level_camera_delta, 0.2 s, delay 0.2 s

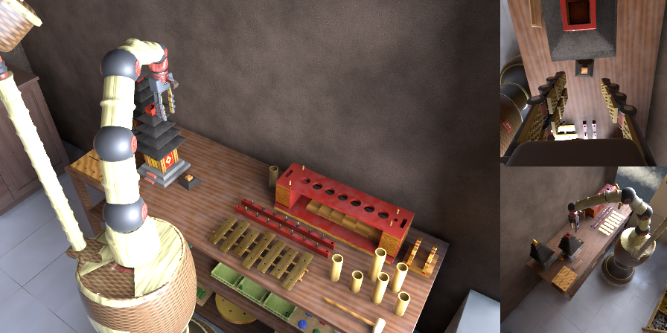R -374 1036 1503, 0 100 0, 59 0 81, 51. Base. Camera 1422, -1 67 74, 100 2 0

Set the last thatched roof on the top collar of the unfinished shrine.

R547579467500504499500 B500500500
